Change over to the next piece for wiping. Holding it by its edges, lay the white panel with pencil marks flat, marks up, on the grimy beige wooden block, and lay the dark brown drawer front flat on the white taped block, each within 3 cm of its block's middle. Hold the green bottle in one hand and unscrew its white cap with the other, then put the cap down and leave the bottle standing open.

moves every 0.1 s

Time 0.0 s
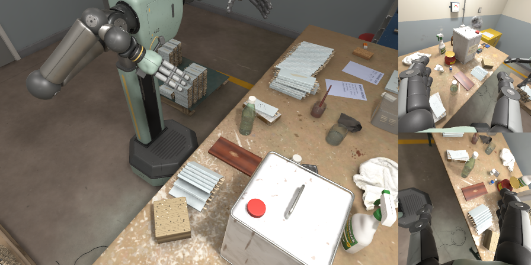C549 R479645440567573513554464424126t500425645i523574647m500574647r477574647e374635419 L548605491511536407401493486126t500576645i523426647m500426647r477426647e569619612

R499499501 L499499501
Ri500503499r500503499
Ri500511495r500511495
Ri500517491r500517491
Ri500519489r500519489
Ri500516489r500516489
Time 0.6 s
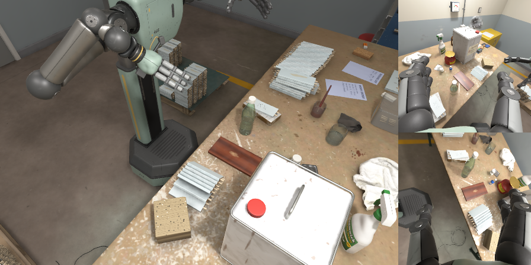C549 R479645440567573513554464424126t500425645i523589639m500574647r477589639e374635419 L548605491511536407401493486126t500576645i523426647m500426647r477426647e569618612

Ri500512491r500512491
Ri500508493r500508493
Ri500505496r500505496
hold
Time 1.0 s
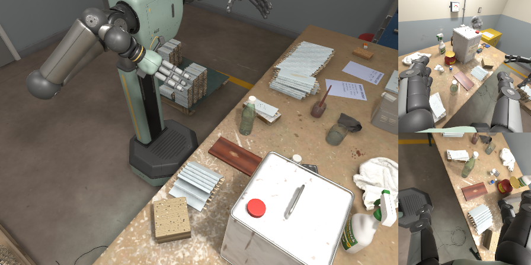C549 R479645440567573513554464424126t500424645i523603629m500574647r477603629e374635419 L548605491511536407401493486126t500576645i523426647m500426647r477426647e569618612

Lr500498499
Lr500490495
Lr500486493
Lr500480489
Lr500485491
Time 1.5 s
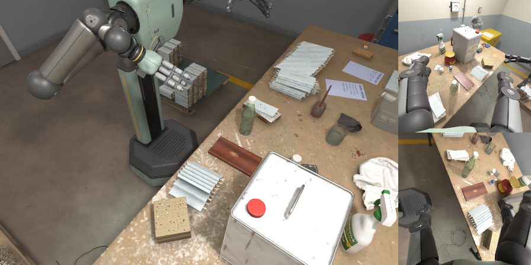C549 R479645440567573513554464424126t500424645i523603629m500574647r477603629e374635419 L548605491511536407401493486126t500576645i523426647m500426647r477412640e569618612

Lr500487491
Lr500492493
Lr500494495
hold
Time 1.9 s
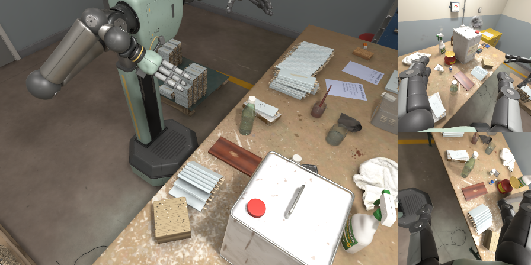C549 R479645440567573513554464424126t500424645i523603629m500574647r477603629e374635419 L548605491511536407401493486126t500576645i523426647m500426647r477399630e569618612

R503503501501500499500t500504500m500496500
R509508500504499499500t500507500m500493500e499502501
R518515499507498498500t500510500m500491500e497503502
R528522498510497496500t500510500m500490500
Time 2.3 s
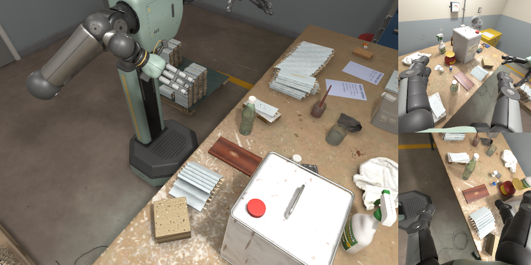C549 R484649440568571519555468423117t500431645i523603629m500566647r477603629e373636419 L548605491511536407401493486126t500576645i523426647m500426647r477397629e569618612

R536527500512498494500t500509500m500490500
R540530505513500492500t500508499m500489499
R542529512512503491500t500506499m500490499e511517498
R541526517510506491500t500506500m500496500e521532498
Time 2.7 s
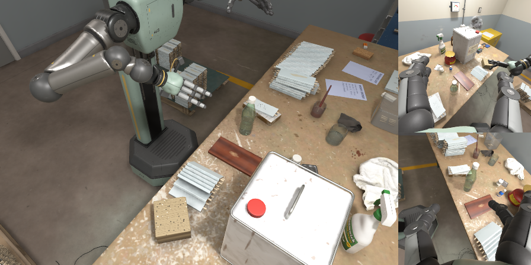C549 R501661442574559531552477418094t500441645i523603629m500553646r477603629e375640419 L548605491511536407401493486126t500576645i523426647m500426647r477397629e569618611

R541524524508507491500t500507500m500497500e529546501
R541522530506509492500t500500501i500499501m500491501r500499501e535554505
R540518534504511494500t500512501i500495504m500472498r500495504e540553509 L500499502
R537516537503511496500t500500499i500499500m500501500r500499500e545550512
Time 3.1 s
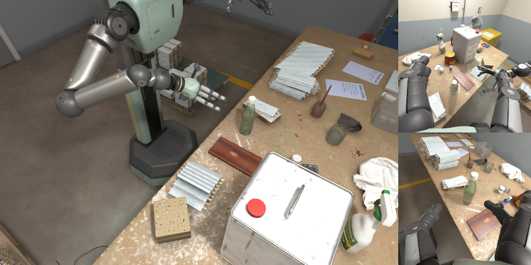C549 R519671453584548526539481410078t500446646i523601630m500541647r477601630e389661420 L548605491511536407401493486126t500576645i523426647m500426647r477397629e569618612

R537514540502512497500t500502499i500501499r500501499e551548516
R536513541501513499500t500503499m500510500
R535511541501513500500t500501500m500506500
R534511541501512502500
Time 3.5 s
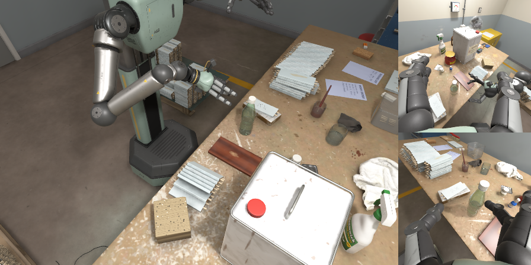C549 R535677469588546512522483404080t500449645i523602629m500547647r477602629e413680428 L548605491511536407401493485126t500576645i523426647m500426647r477397629e569618612

R534511540501513503500t500499500
R535511540501514504500e558531548
R535511541502515505500e552529555
R535512540503515507500e551512540
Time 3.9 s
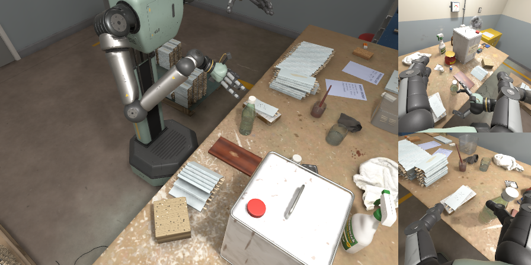C549 R551682486586551496503487401083t500449645i523602629m500550647r477602629e438693447 L549605491511536407401493486126t500576645i523426647m500426647r477397629e569618612

R535513536503515508500e552493523
R534513529503516508500e553484518
R531514522504516508500e547486523
R529513516505515508500e540489529
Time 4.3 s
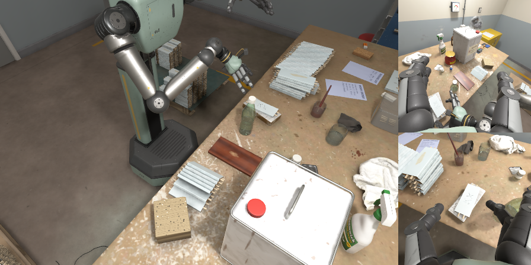C549 R566689500576562480481491402083t500449645i523602629m500550647r477602629e460689458 L549605492511536407401493486126t500576645i523426647m500426647r477397629e569618612

R526513510505514509500e533490531
R524514503505514508500e527490529
R522515495506515508500e522491524
R521517486506515507500
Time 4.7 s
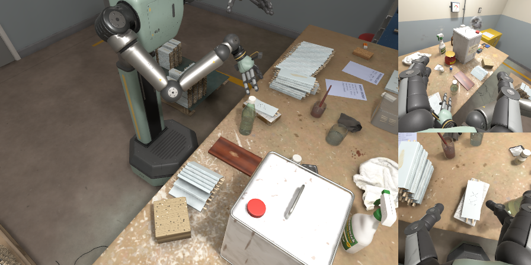C549 R578696501561573470461495408083t500449645i523602629m500550647r477602629e472684470 L549605492511536407401493486126t500576645i523426647m500426647r477397629e569618612

R518521479506514506500
R514526474505513505500
R509529478504510503500
R505528485502506501500
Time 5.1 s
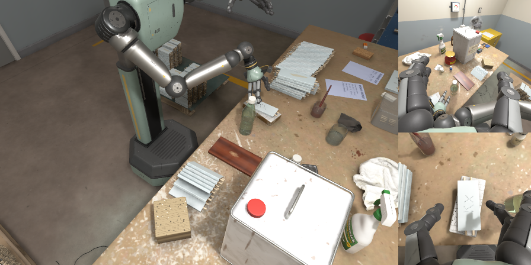C549 R584707492548580465444498417083t500449645i523602629m500550647r477602629e476682474 L549605492511536407401493486126t500576645i523426647m500426647r477397629e569618611

R501523492501503500500
R499517496
R499509498
hold
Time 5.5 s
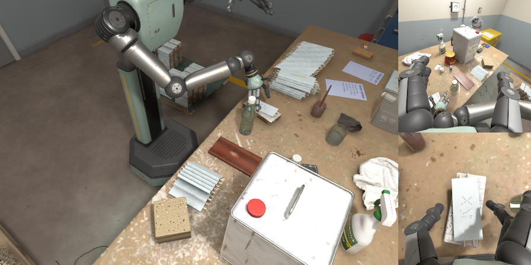C549 R585715489547581465442498419083t500449645i523602629m500550647r477602629e475683474 L548605492511536407401493486126t500576645i523426647m500426647r477397629e569618612

hold
R498499500500501500500
hold
hold
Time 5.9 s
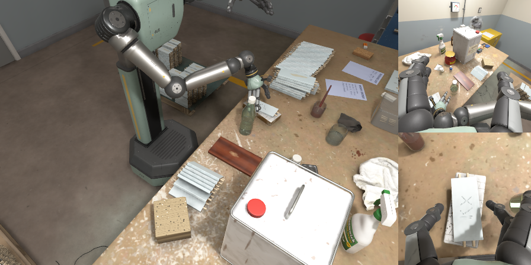C549 R585715489547581464441498419083t500449645i523602629m500550647r477602629e476683474 L549605492511536407401493486126t500576645i523426647m500426647r477397629e569618612

R499501500
R498503500500499500500
R497504499
R497504499
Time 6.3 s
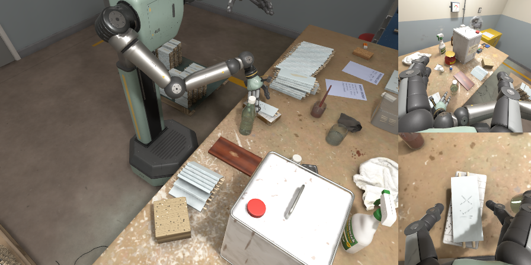C549 R585716489547581465442498419083t500449645i523602629m500550647r477602629e475683474 L549605492511536407401493486126t500576645i523426647m500426647r477397629e569618612

R498504500
R498505500
R498505499
R498504499
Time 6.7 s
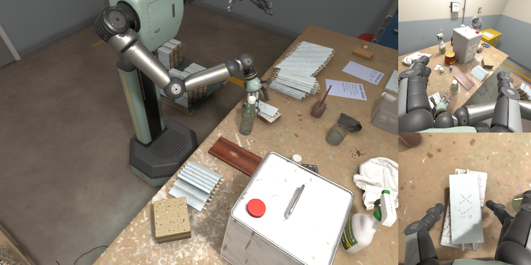C549 R585719489547581465442498419083t500449645i523602629m500550647r477602629e474684474 L549605492511536407401493486126t500576645i523426647m500426647r477397629e569618612

R498504500
R499504500
R499504500
R499503500
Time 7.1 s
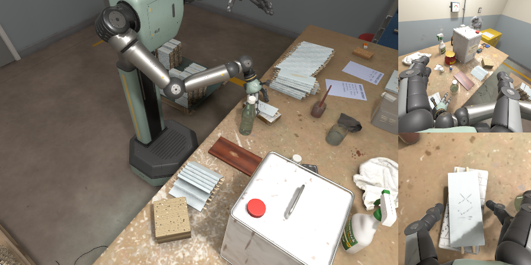C549 R585721489547581465442498419083t500449645i523602629m500550647r477602629e474684474 L549605492511536407401493486126t500576645i523426647m500426647r477397629e569618612

R498502500
hold
hold
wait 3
R498498499
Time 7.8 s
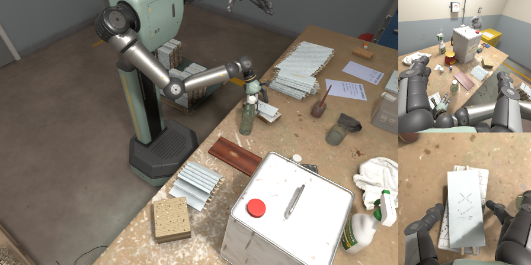C549 R584722489547581465442498419083t500449645i523602629m500550647r477602629e474684474 L549605492511536407401493486126t500576645i523426647m500426647r477397629e569618612

hold
R498498500
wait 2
R499501500500499499500t500503500m500499500
R500502499t500506500m500496500
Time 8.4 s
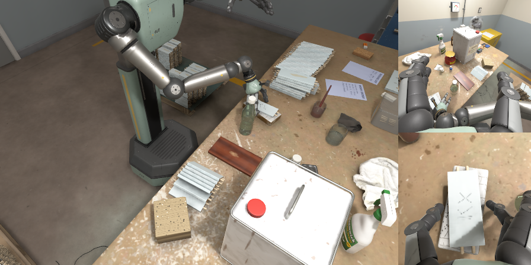C549 R584722489548581465442498418083t500449645i523602629m500550647r477602629e474684474 L549605492511536407401493486126t500576645i523426647m500426647r477397629e569618612

Rt500510500m500492500
Rt500510500m500490500
Rm500489500
Rt500505500m500501500
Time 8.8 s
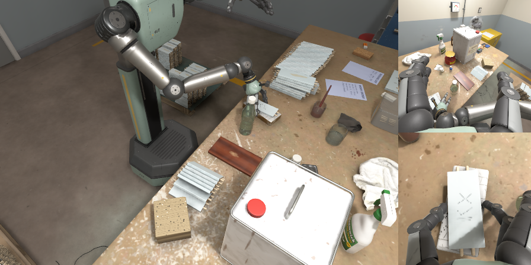C549 R585723489548581465442499418068t500458645i523602629m500544647r477602629e473684473 L549605492511536407401493486126t500576645i523426647m500426647r477397629e569618612

Rt500499500m500499500
Rt500513498i500497502m500479497r500497502
Rt500526494i500494505m500459488r500494505
Rt500537489i500494505m500446478r500494505
Ri500494505m500446478r500494505
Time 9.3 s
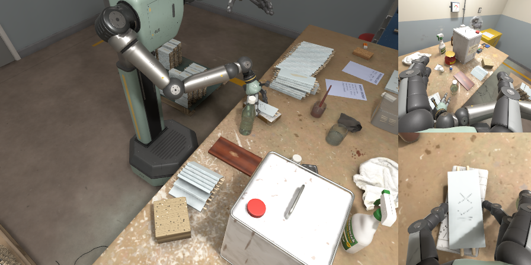C549 R585723489548580465443499418066t500458645i523599632m500543647r477599632e474684473 L549605492511536407401493486126t500576645i523426647m500426647r477397629e569618612

Ri500494505r500494505
R499498500i500493505r500493505
R498492500i500493504r500493504
R498483499t500538487i500493504m500450478r500493504
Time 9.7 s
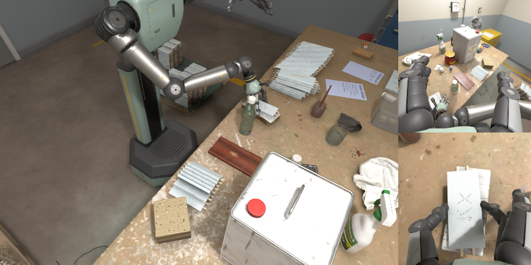C549 R585721489548581465442498418059t500461645i523590639m500537646r477590639e474684473 L549605492511536407401493486126t500576645i523426647m500426647r477397629e569618612

R496470500500500499500i500493504m500449478r500493504
R491461501499500497500i500493504r500493504
R484454502498501494500i500493504r500493504
R478452503497502491500
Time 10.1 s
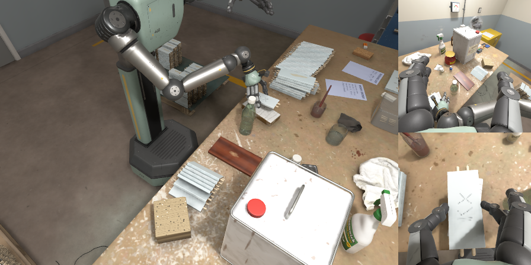C549 R582709489550579464442500418059t500461645i523583643m500538646r477583643e473684470 L549605492511536407401493486126t500576645i523426647m500426647r477397629e569618612

R474453504496502489500
R471455503496502489500
R469458497496503490500
R467461490496504490500
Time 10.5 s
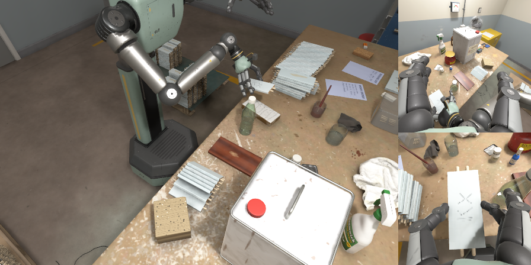C549 R569686490562566458440505420059t500461645i523579645m500538646r477579645e471679456 L548605492511536407401493486126t500576645i523426647m500426647r477397629e569618612

R466468480496504492500
R466474472497504494500
R466481464498505495500
R467487459499506497500
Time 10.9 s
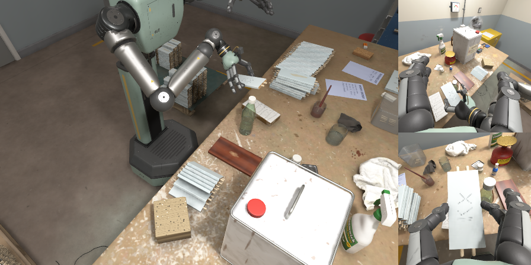C549 R557676481565558452437508423059t500461645i523579645m500538646r477579645e463673441 L549605492511536407401493486126t500576645i523426647m500426647r477397629e569618612

R469494457500506499500
R470498456500505500500
R472501455500505501500
R473503455501506501500
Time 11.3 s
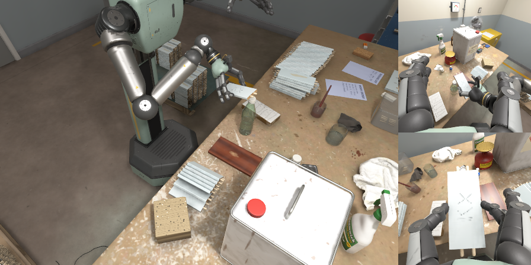C549 R542674459562558447430509429059t500461645i523579645m500538646r477579645e447674431 L548605492511536407401493486126t500576645i523426647m500426647r477397629e569618612

R474506455502506501500
R475507455501506502500
R475508455501506503500
R476509455502506502500
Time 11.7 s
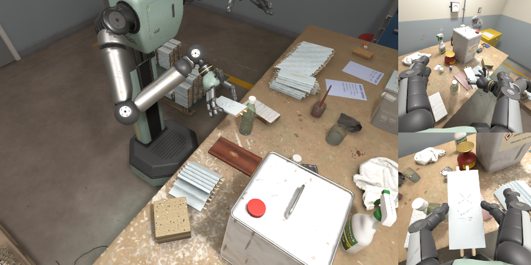C549 R531677440555561443424508435059t500461645i523579645m500538646r477579645e430678428 L548605491511536407401493486126t500576645i523426647m500426647r477397629e569618612

R476510454502506502500
R476510454502506503500
R476510455502506503500
R477511456502507503500
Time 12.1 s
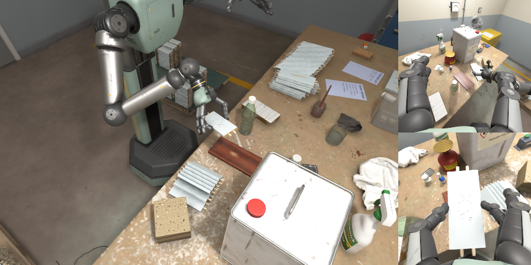C549 R522681422549565442419508442059t500461645i523579645m500538646r477579645e417685434 L548605491511536407401493486126t500576645i523426647m500426647r477397629e569618612

R478511456502507503500
R478511455503507503500
R477511456503507503500
R476511456503507503500
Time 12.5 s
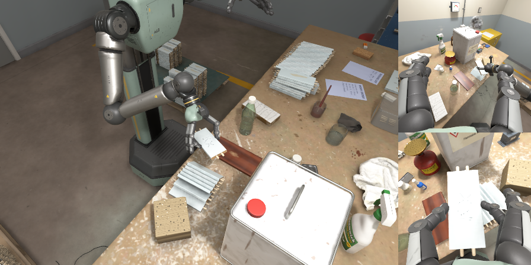C549 R511687399539570440413506451059t500461645i523579645m500538646r477579645e414693443 L548605491511536407401493486126t500576645i523426647m500426647r477397629e569618612

R476511456503507503500
R477511456503507504500
R477510456502508504500
R477509456502508503500
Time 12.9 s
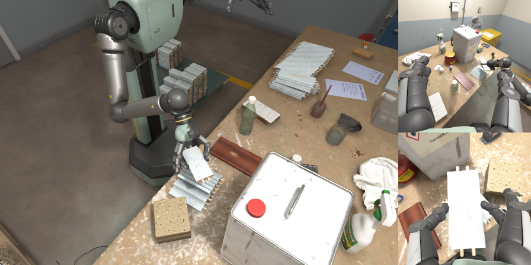C549 R500693380528575440408503461059t500461645i523579645m500538646r477579645e417696448 L548605491511536407401493486126t500576645i523426647m500426647r477397629e569618612

R476508456503508503500
R475507456503508503500
R475505457503508503500
R474506457503508503500
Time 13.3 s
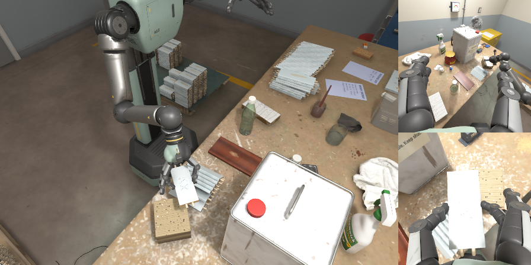C549 R489697360518579441404501472059t500461645i523579645m500538646r477579645e423695446 L548605491511536407401493486126t500576645i523426647m500426647r477397629e569618612

R476508462502508502500
R479511469501507502500
R485515478
R490518486500502501500
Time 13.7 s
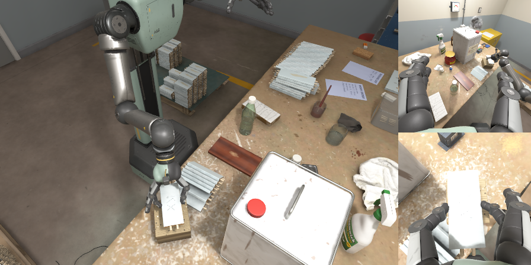C549 R480702345510581442402499481059t500461645i523579645m500538646r477579645e427692443 L548605491511536407401493486126t500576645i523426647m500426647r477397629e569618612

R495516494500502500500
R496511497
hold
R499500501
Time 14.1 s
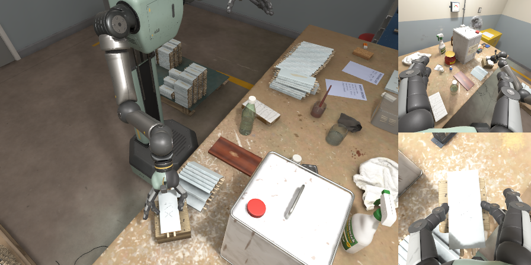C549 R479708343509581442401499483059t500461645i523579645m500538646r477579645e428694445 L548605491511536407401493486126t500576645i523426647m500426647r477397629e569618612

R500499501
hold
hold
R500500500
R501502500499501500500
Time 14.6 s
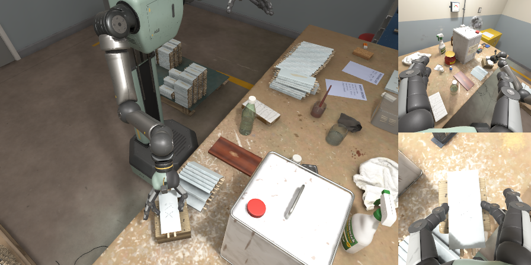C549 R479708343509581442401499483059t500461645i523579645m500538646r477579645e428693445 L548605491511536407401493486126t500576645i523426647m500426647r477397629e569618612

R502503500
R502503499500500500500
R501503499
R500504500
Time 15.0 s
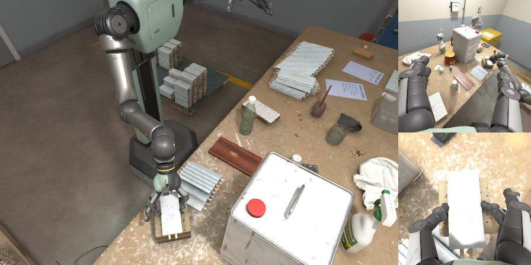C549 R480710342508581442401498483059t500461645i523579645m500538646r477579645e429693445 L548605491511536407401493486126t500576645i523426647m500426647r477397629e569618612

R500504501
R500504501
R500504501
R500504501
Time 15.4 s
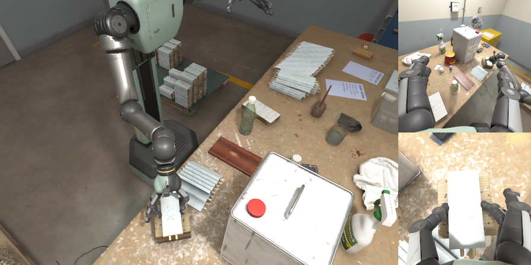C549 R480712342509581442401498483059t500462645i523579645m500538646r477579645e429694446 L548605491511536407401493486126t500576645i523426647m500426647r477397629e569618612

R499499501
hold
hold
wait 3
R500498501t500528493i500499500m500459486r500499500
